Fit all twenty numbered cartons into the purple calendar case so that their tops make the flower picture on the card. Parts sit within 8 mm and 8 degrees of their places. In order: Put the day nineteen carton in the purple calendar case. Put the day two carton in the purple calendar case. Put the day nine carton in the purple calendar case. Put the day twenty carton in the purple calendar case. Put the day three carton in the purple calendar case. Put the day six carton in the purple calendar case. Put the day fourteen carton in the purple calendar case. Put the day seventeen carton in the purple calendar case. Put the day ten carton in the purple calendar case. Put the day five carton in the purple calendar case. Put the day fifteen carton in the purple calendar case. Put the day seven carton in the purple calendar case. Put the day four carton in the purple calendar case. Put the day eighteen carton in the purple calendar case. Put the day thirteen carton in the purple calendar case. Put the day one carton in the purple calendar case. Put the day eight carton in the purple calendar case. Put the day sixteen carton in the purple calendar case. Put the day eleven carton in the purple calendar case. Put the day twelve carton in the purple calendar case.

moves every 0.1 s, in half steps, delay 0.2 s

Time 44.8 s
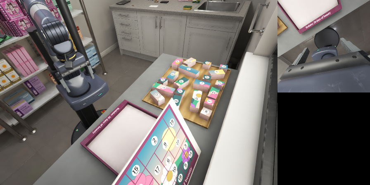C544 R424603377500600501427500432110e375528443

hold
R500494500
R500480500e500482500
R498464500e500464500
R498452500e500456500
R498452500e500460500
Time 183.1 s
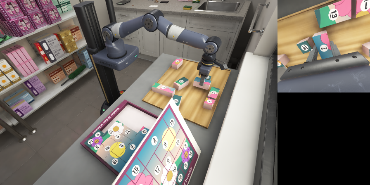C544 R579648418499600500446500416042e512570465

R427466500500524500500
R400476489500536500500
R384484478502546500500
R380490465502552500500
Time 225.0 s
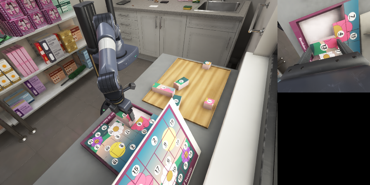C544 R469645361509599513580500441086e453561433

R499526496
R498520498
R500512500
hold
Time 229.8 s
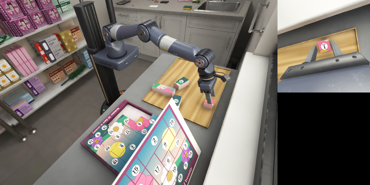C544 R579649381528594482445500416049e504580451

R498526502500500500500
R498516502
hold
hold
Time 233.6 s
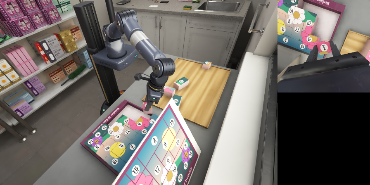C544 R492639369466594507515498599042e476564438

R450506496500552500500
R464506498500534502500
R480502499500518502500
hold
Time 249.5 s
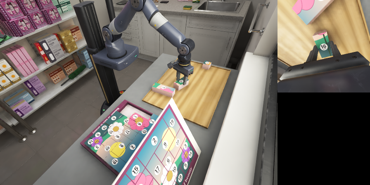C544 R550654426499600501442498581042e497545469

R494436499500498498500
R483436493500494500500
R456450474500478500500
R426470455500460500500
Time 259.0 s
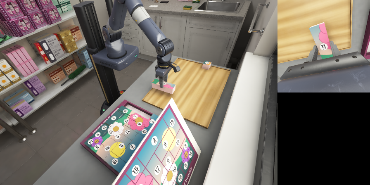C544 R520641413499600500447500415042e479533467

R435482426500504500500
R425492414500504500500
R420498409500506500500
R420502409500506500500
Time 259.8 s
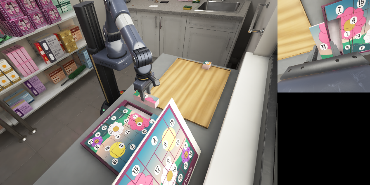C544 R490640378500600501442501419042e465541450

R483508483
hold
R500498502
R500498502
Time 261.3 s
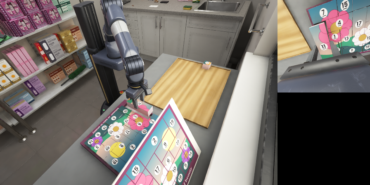C544 R486641375500600501442500419042e463544446

R497514504
R497518504
R498518502
R499518496
R497518493
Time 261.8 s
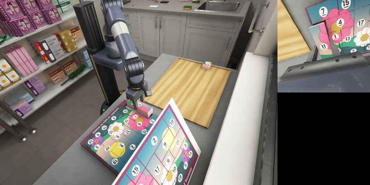C544 R486645375500600501441500419042e463546445

R497520495
R498522500
R502518500
R502514500
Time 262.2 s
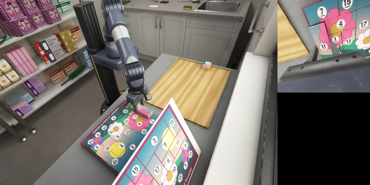C544 R486649374500600501441501419042e464549443

R502508500
hold
hold
hold
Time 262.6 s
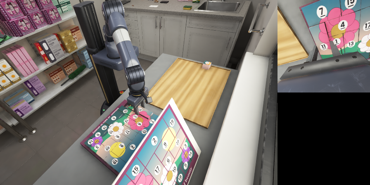C544 R486652373500600501441500419042e464550442

R498498502500500500510
R498498502500500500506
hold
R500498502
hold
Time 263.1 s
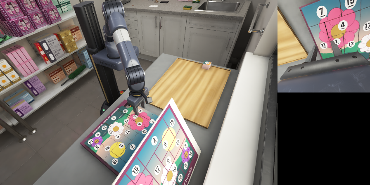C544 R486652373500600501441500419048e464550442

hold
R509484510
R521472520
R548470541
R571478561500502500500
R585484573
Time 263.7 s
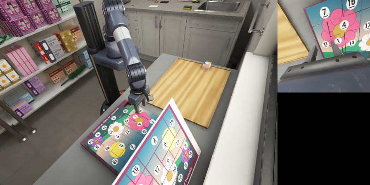C544 R492648378500600501441500419048e467546446

R592490578
R594494579
R592496578
R592496580
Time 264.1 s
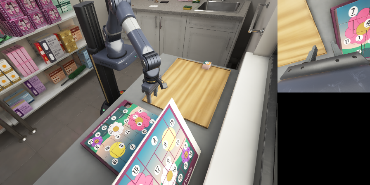C544 R511646394499600500440500420048e476541455

R590496578
R594498579
R591498576
R592500578
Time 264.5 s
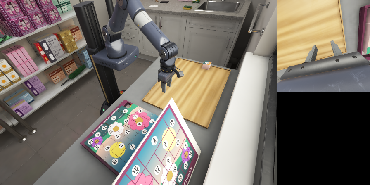C544 R529645408499600500440500420048e486540463

R594500579
R591500576
R592500578500502498500
R592500578
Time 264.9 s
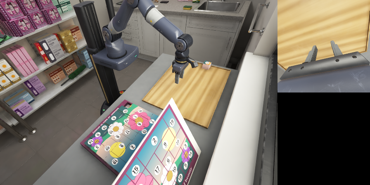C544 R552646427499600500440500420048e496542471

R592500578
R592502578
R590502578
R592504578
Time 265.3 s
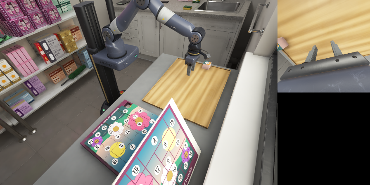C544 R573646444499600500439499420048e507549479

R592504578
R587506574
R582508569
R566508556
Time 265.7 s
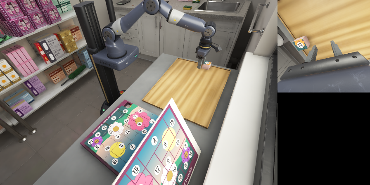C544 R593647460499600500439499420048e518561487

R542506538
R519502517
R503500505
hold
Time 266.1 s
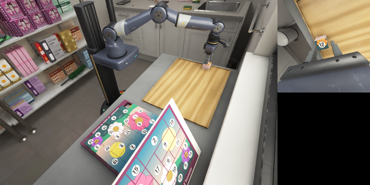C544 R604649469499600500440499420048e525572491

hold
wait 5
R497498495
hold
hold
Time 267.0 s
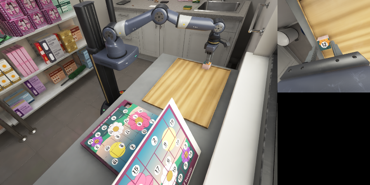C544 R604649469499600500440500420048e525573491

hold
R493506503
R491516505
R493522505
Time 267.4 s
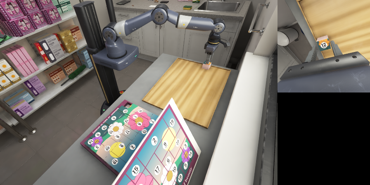C544 R604650469499600500440500420048e525572491

R496522501
R498512500
hold
hold
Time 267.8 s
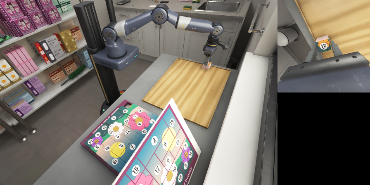C544 R603654469499600500440500420048e525573491

R496498499500500500487
hold
hold
hold
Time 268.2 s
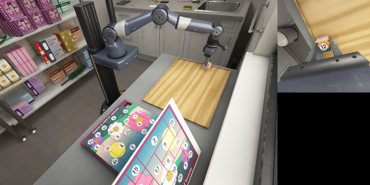C544 R603655469499600500440500420043e525573491

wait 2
R498474500500500500490
R498450500
R494436497
R485440491
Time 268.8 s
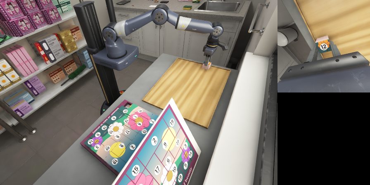C544 R603651469499600500440500420042e524571491

R456452474
R424470457
R402480441
R393488435
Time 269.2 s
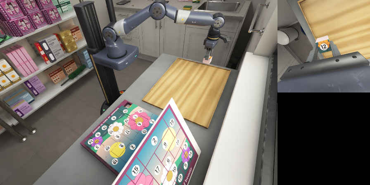C544 R597640466499600500440499420042e517557489

R387492434
R386492432
R390494433
R388496432
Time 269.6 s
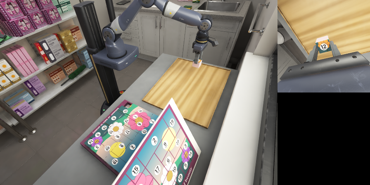C544 R571638450500600500440500420042e503541484

R387498434
R387496434
R388498432
R389498435
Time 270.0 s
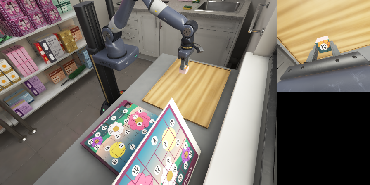C544 R550638437500600501440500420042e490533478

R389498435
R388498432500498502500
R388500432
R389500435
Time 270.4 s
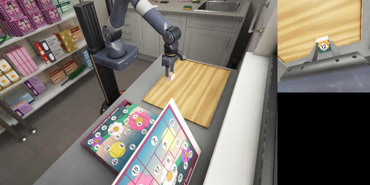C544 R522637421500600501440500420042e478529472

R389502435
R389502435
R390502433
R391504435
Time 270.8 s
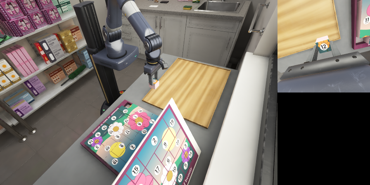C544 R498638407499600501440501420042e467528466

R391506435
R399506438
R419508452
R446508469
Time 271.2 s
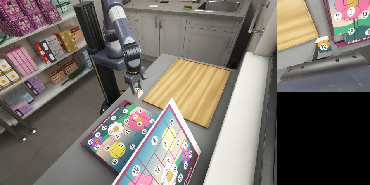C544 R478639394500600501440501420042e457531458

R472502485
R492500497
hold
hold
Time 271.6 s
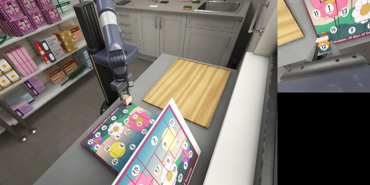C544 R468640388499600501440500420042e454532455

R500498502
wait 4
R500500502
R501500504
hold
R500498502
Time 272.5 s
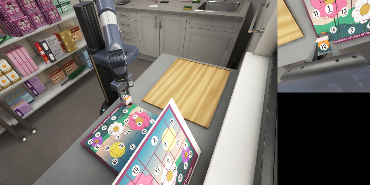C544 R468641388499600501440500420042e454532455

hold
R500500500
R500510498500498498500
R500518498
R500520498
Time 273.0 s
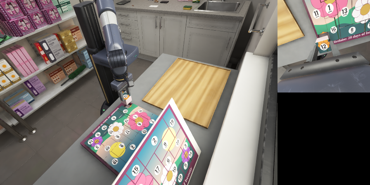C544 R468641388499600501440500420042e454533455

R500520500
R501520496
R501520492
R501520494
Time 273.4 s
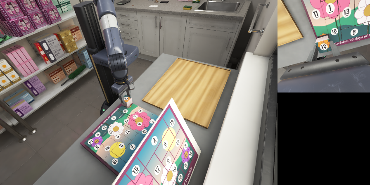C544 R468646388500600501441501419042e454535452

R500522498
R500520500
R500516502
R500508502
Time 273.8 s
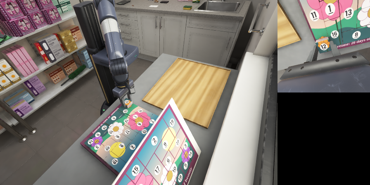C544 R468651387500600501441501419042e455538450

hold
hold
R500498502500500500510
R500498502500500500506
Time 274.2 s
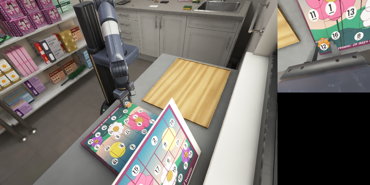C544 R468652387500600501441501419042e455539449

hold
hold
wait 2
R498474502
R498446502
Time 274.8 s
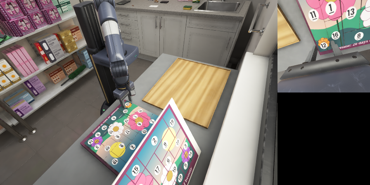C544 R469652387500600501441501419048e455539449

R497412506
R495392515500500500540
R490384535500500500540
R482394560500500500540
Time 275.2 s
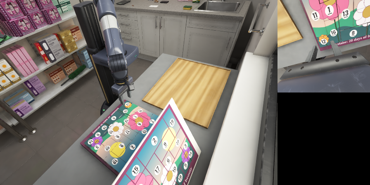C544 R468635388500600501441501419050e453531457

R473426589500500500540
R465458610500500500540
R464484620502500500532
R464500618
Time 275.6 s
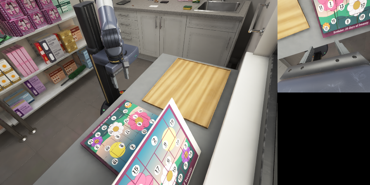C544 R463619405500600500441500419087e448518477

R472512595
R481516564
R491512531
hold
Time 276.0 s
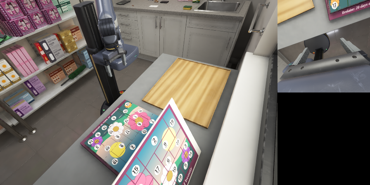C544 R457619425500600500441501419110e445512493

hold
hold
hold
hold
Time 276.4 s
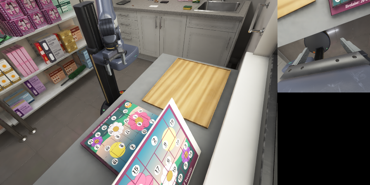C544 R457621427500600501441501419110e445512493

R500500500
hold
hold
hold
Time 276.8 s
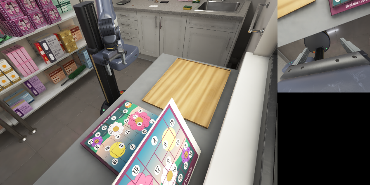C544 R457621427500600501441501419110e445512493

hold
hold
hold
hold
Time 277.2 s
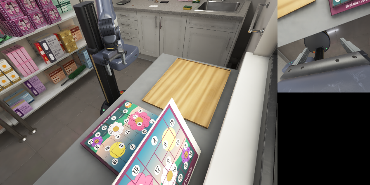C544 R457621427500600501441501419110e445512493

done
